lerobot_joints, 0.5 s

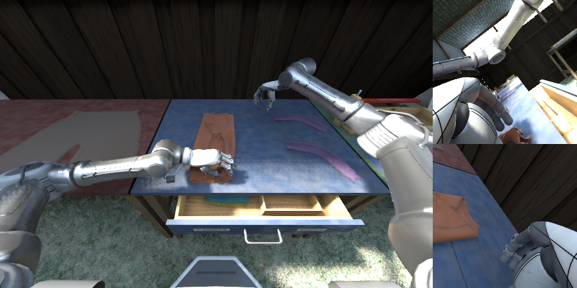R joints 66 51 -49 82 75 -62 5, 805 -236 914, 4 4 -100, 82 57 6, 49, tips 13 18 134, 25 83 135, 6 84 135, -11 84 131. L joints 46 53 -63 132 81 -22 -19, 446 -32 831, 0 -59 -81, 0 81 -59, 26, tips 15 -29 134, 25 -71 135, 6 -72 135, -11 -72 131. Torso joints 602. Base. Head 0 45. Camera 137 0 1303, 70 0 -71, 0 -100 0
{"right_j1.pos": 66.1, "right_j2.pos": 50.7, "right_j3.pos": -48.7, "right_j4.pos": 81.7, "right_j5.pos": 75.2, "right_j6.pos": -61.6, "right_j7.pos": 5.5, "right_grip.pos": 47, "right_thumb_x.pos": 13.3, "right_thumb_y.pos": 18.2, "right_thumb_z.pos": 134.2, "right_index_x.pos": 24.7, "right_index_y.pos": 83.3, "right_index_z.pos": 135.2, "right_middle_x.pos": 6.3, "right_middle_y.pos": 84.0, "right_middle_z.pos": 135.1, "right_ring_x.pos": -11.2, "right_ring_y.pos": 84.2, "right_ring_z.pos": 131.2, "left_j1.pos": 45.8, "left_j2.pos": 53.0, "left_j3.pos": -63.2, "left_j4.pos": 132.4, "left_j5.pos": 81.5, "left_j6.pos": -21.6, "left_j7.pos": -18.6, "left_grip.pos": 25, "left_thumb_x.pos": 15.0, "left_thumb_y.pos": -28.8, "left_thumb_z.pos": 133.6, "left_index_x.pos": 24.6, "left_index_y.pos": -71.0, "left_index_z.pos": 134.8, "left_middle_x.pos": 6.5, "left_middle_y.pos": -71.7, "left_middle_z.pos": 135.0, "left_ring_x.pos": -11.3, "left_ring_y.pos": -71.8, "left_ring_z.pos": 131.0, "t1.pos": 601.9, "forward.pos": 0.0, "left.pos": 0.0, "turn_left.pos": 0.0, "pan.pos": 0.1, "tilt.pos": 45.0}

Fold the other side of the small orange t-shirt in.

{"right_j1.pos": 66.1, "right_j2.pos": 50.7, "right_j3.pos": -48.7, "right_j4.pos": 81.7, "right_j5.pos": 75.2, "right_j6.pos": -61.6, "right_j7.pos": 5.4, "right_grip.pos": 48, "right_thumb_x.pos": 13.7, "right_thumb_y.pos": 18.1, "right_thumb_z.pos": 134.2, "right_index_x.pos": 24.7, "right_index_y.pos": 83.3, "right_index_z.pos": 135.2, "right_middle_x.pos": 6.3, "right_middle_y.pos": 84.0, "right_middle_z.pos": 135.1, "right_ring_x.pos": -11.1, "right_ring_y.pos": 83.9, "right_ring_z.pos": 131.2, "left_j1.pos": 46.6, "left_j2.pos": 57.4, "left_j3.pos": -59.6, "left_j4.pos": 136.0, "left_j5.pos": 72.5, "left_j6.pos": -27.2, "left_j7.pos": -4.3, "left_grip.pos": 41, "left_thumb_x.pos": 14.2, "left_thumb_y.pos": -21.3, "left_thumb_z.pos": 134.3, "left_index_x.pos": 24.6, "left_index_y.pos": -78.4, "left_index_z.pos": 135.0, "left_middle_x.pos": 6.5, "left_middle_y.pos": -78.8, "left_middle_z.pos": 135.2, "left_ring_x.pos": -11.3, "left_ring_y.pos": -79.1, "left_ring_z.pos": 131.0, "t1.pos": 601.9, "forward.pos": 0.0, "left.pos": 0.1, "turn_left.pos": 0.0, "pan.pos": -0.1, "tilt.pos": 44.9}
